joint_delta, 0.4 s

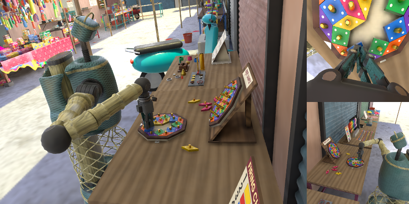R joints 165 88 26 139 -79 -97 17, 438 -396 59, -2 0 -100, 55 -84 -1, 6. Torso joints 459. Base. Camera 621 -1534 707, -11 91 -41, 99 5 -15

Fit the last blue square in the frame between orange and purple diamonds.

R466494529500500507498494 T501 B500500500
